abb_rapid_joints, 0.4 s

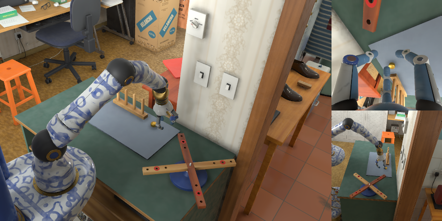R joints 21 46 22 89 -28 37 -112, 635 -67 117, 22 -4 -97, -56 81 -16, 46, tips 0 -31 147, 27 15 147, -27 16 146. Torso joints 580. Base. Camera -347 -728 1114, 65 44 -61, 61 -79 8
MoveAbsJ [21.4,46.3,22.3,88.9,-28.2,36.7,-111.8], vmax, fine, tool0;
g_MoveTo 46.3;
Set_thumb [0.0,-31.4,146.9];
Set_index [26.9,15.5,147.0];
Set_middle [-26.9,15.6,146.4];
Set_torso [579.8];
Set_base [0.0,0.0,0.0];

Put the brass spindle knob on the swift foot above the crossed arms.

MoveAbsJ [10.4,60.6,23.1,62.9,-23.8,59.1,-107.9], vmax, fine, tool0;
g_MoveTo 46.2;
Set_index [26.8,15.5,147.0];
Set_middle [-27.0,14.8,146.4];
